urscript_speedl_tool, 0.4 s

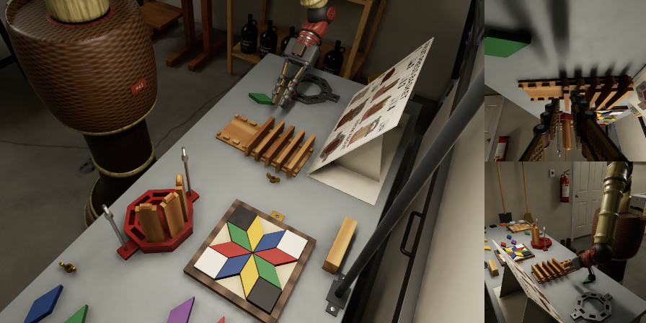R 131 630 799, -41 66 -63, 84 0 -55, 19. Base. Camera 719, 2 75 66, 100 -3 0

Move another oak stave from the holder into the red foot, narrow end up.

speedl(in_tool([0.003, 0.002, 0.008, 0.01, -0.01, 0.00]), a=5)
rq_move(217)
set_base([0.000, 0.000, 0.000])
